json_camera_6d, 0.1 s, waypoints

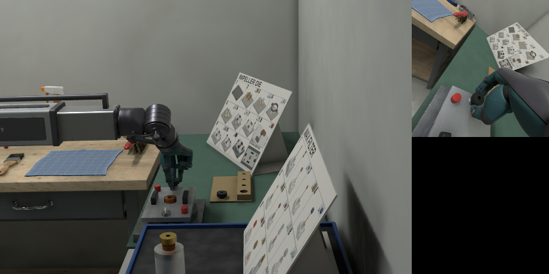R -90 122 1672, 6 96 27, 31 -27 91, 30, tips 15 25 122, 23 69 123, 6 70 123, -8 29 68, -17 31 60. Base. Camera 1573, -4 -96 -28
{"arm": {"position": [-0.090, 0.122, 1.672], "rotation": [-0.950, -0.023, 0.312, 0.306, -0.272, 0.912], "gripper": 0.030, "thumb": [0.015, 0.025, 0.122], "index": [0.023, 0.069, 0.123], "middle": [0.006, 0.070, 0.123], "ring": [-0.008, 0.029, 0.068], "little": [-0.017, 0.031, 0.060]}, "base": [0.000, 0.000, 0.000]}

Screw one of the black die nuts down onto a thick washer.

{"arm": {"position": [-0.090, 0.121, 1.671], "rotation": [-0.998, 0.047, 0.038, 0.023, -0.283, 0.959], "gripper": 0.029, "thumb": [0.015, 0.025, 0.122], "index": [0.023, 0.068, 0.123], "middle": [0.006, 0.070, 0.123], "ring": [-0.007, 0.029, 0.067], "little": [-0.017, 0.031, 0.060]}, "base": [0.000, 0.000, 0.000]}
